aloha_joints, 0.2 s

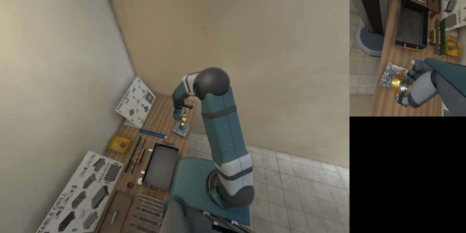R joints -36 44 103 33 -109, 475 253 278, 49 -35 -80, -65 46 -60, 38, tips 15 21 124, 21 73 125, 4 73 125. Torso joints 869. Camera 6 191 1026, 51 13 -85, 26 -97 0
[-0.623, 0.773, 1.793, 0.575, -1.898, 0.39, 0.015, 0.021, 0.124, 0.021, 0.073, 0.125, 0.004, 0.073, 0.125, 0.869]

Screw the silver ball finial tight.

[-0.613, 0.742, 1.860, 0.538, -2.388, 0.39, 0.015, 0.021, 0.124, 0.020, 0.073, 0.125, 0.004, 0.073, 0.125, 0.869]
